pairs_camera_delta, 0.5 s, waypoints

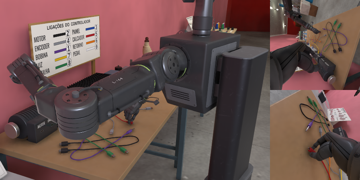R -26 163 1474, -23 85 46, -65 22 -73, 2, tips 12 27 104, 16 46 105, 6 37 54, -8 33 49, -18 34 44. L -325 37 1011, -43 63 64, -70 22 -68, 18, tips 12 -18 104, 13 -60 106, 6 -37 62, -8 -34 55, -18 -33 50. Base. Camera 652, 2 -94 -33

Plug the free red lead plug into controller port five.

R: position x=+1 y=+1 z=+0 rotation rx=+0.0 ry=+0.0 rz=-0.1 grip=-2 thumb thumb_x=+4 thumb_y=+15 thumb_z=-5 index index_x=+0 index_y=-14 index_z=-6 middle middle_x=+0 middle_y=+1 middle_z=-1 ring ring_x=+0 ring_y=+1 ring_z=-1 little little_x=+0 little_y=+0 little_z=+0 | L: position x=+0 y=+0 z=+0 grip=-1 thumb thumb_x=+0 thumb_y=+0 thumb_z=+0 index index_x=+0 index_y=+0 index_z=+0 middle middle_x=+0 middle_y=+0 middle_z=+0 ring ring_x=+0 ring_y=+0 ring_z=-1 little little_x=+0 little_y=+0 little_z=+0 | base forward=+0 left=+0 turn_left=+0.0
